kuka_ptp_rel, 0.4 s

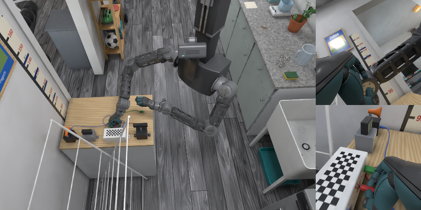R joints 57 51 -70 96 38 -65 109, 639 -259 29, 23 41 -88, 66 -73 -16, 0, tips 16 36 106, 19 56 108, 7 45 63, -10 43 56. L joints 24 9 -57 112 2 -20 24, 439 -215 196, 47 -73 -49, -27 42 -87, 11, tips 18 -28 106, 17 -66 108, 6 -43 74, -10 -40 66. Torso joints 312. Base. Camera 975 536 1524, -39 -39 -83, -68 73 -2

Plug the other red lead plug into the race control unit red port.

R: PTP_REL {A1 -0.04, A2 -0.43, A3 0.15, A4 -0.23, A5 -0.23, A6 -0.43, A7 0.61}
L: GRIP(11.7)
